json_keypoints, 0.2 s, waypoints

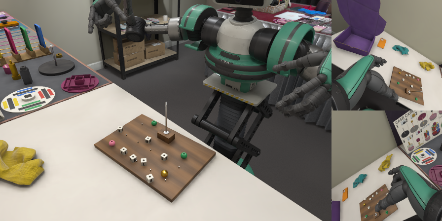R 501 -227 344, 37 77 -52, 77 -56 -29, 72, tips 15 -12 123, 15 105 124, 6 44 76, -10 40 69, -21 38 62. L 425 315 301, 30 -76 -58, -80 -53 29, 96, tips 15 12 123, 21 -106 124, 4 -106 125, -13 -107 122, -28 -104 102. Camera 932 464 557, -58 -58 -57, -70 71 0
{"right": {"points": [456.7, -319.4, 406.2, 465.3, -201.1, 357.0, 536.2, -252.7, 330.6], "thumb": [15.1, -12.3, 123.0], "index": [15.4, 104.8, 124.0], "middle": [5.9, 43.7, 75.6], "ring": [-9.8, 39.7, 69.1], "little": [-21.5, 38.0, 61.6]}, "left": {"points": [389.2, 405.8, 371.1, 378.7, 284.0, 317.9, 471.1, 345.9, 284.7], "thumb": [15.0, 12.0, 123.1], "index": [21.1, -105.6, 124.2], "middle": [4.0, -106.2, 125.3], "ring": [-12.6, -106.9, 121.5], "little": [-28.1, -104.4, 102.2]}}

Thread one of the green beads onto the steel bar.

{"right": {"points": [454.6, -311.0, 390.8, 468.5, -196.9, 339.1, 529.3, -240.2, 317.9], "thumb": [15.1, -1.3, 124.0], "index": [15.4, 93.8, 125.0], "middle": [6.0, 43.7, 74.3], "ring": [-9.8, 40.5, 66.1], "little": [-21.3, 38.6, 59.7]}, "left": {"points": [389.4, 405.7, 370.8, 378.9, 284.0, 317.5, 471.3, 345.9, 284.4]}}
